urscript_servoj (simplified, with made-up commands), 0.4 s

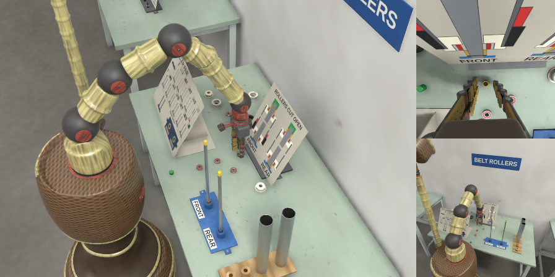R joints -28 42 14 95 0 29 -1, 559 281 35, 0 0 -100, 48 -88 0, 38. Torso joints 169. Base. Camera 691 -1049 1539, -13 67 -73, 99 16 -3
servoj([-0.4867, 0.7279, 0.2491, 1.6602, 0.0073, 0.4980, -0.0207])
rq_move(181)
set_torso([0.169])
set_base([0.000, 0.000, 0.0000])

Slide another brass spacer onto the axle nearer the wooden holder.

servoj([-0.4852, 0.7474, 0.2584, 1.6510, 0.0054, 0.4758, -0.0211])
rq_move(207)
set_base([0.000, 0.000, 0.0001])
